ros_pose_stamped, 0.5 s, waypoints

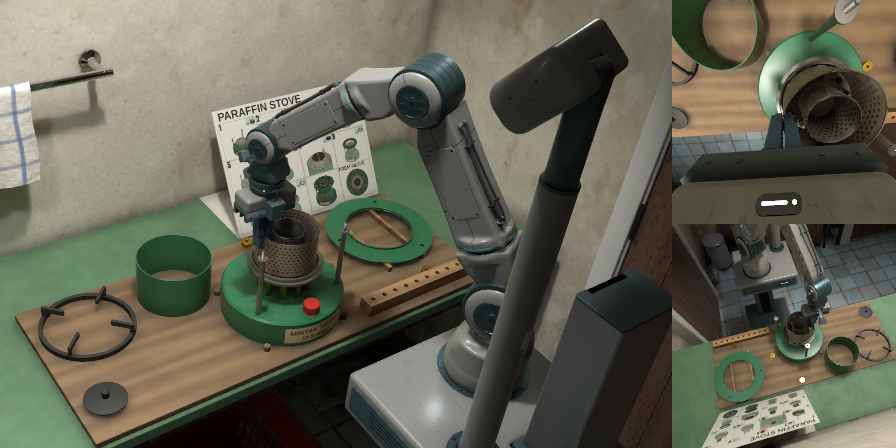R 507 193 214, 0 0 -100, 3 -100 0, 3. Base. Camera -630 977 1253, 62 -53 -58, -58 -81 12
pose: {position: {x: 0.5065, y: 0.1926, z: 0.2135}, orientation: {x: -1.000, y: -0.014, z: -0.001, w: 0.001}}
gripper: {position: 0.0029}
base: {forward: 0.0000, left: 0.0000, turn_left: 0.000}

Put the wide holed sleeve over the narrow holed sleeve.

pose: {position: {x: 0.5065, y: 0.1928, z: 0.2076}, orientation: {x: -1.000, y: -0.013, z: 0.000, w: -0.001}}
gripper: {position: 0.0149}
base: {forward: 0.0000, left: 0.0001, turn_left: 0.000}
